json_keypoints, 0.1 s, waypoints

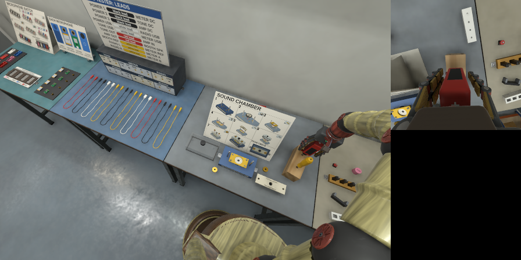R 659 -34 142, 0 0 -100, 4 -100 0, 68. Base. Camera 32 231 987, 37 29 -88, 61 -79 0
{"arm": {"points": [659.2, -34.1, 262.1, 657.4, 9.8, 142.0, 660.6, -78.5, 142.2]}, "base": [0.0, 0.0, 0.000]}

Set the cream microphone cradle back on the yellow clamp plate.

{"arm": {"points": [658.8, -34.5, 268.3, 657.7, 9.8, 148.4, 661.3, -78.5, 148.3]}, "base": [0.1, 0.8, 0.000]}
